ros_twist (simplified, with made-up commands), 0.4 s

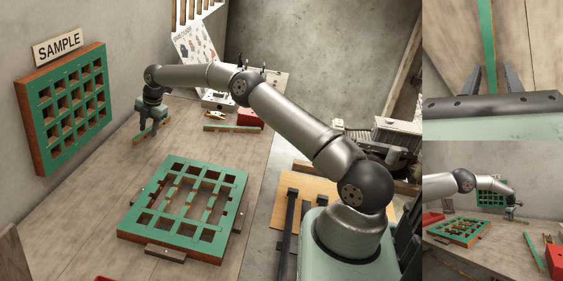R 708 -354 23, 15 -3 -99, -96 22 -16, 40. Camera 253 676 690, 17 -83 -53, -97 -25 7

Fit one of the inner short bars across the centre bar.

twist: {linear: {x: 0.001, y: 0.000, z: -0.010}, angular: {x: 0.00, y: 0.00, z: 0.00}}
gripper: {position: 0.040}
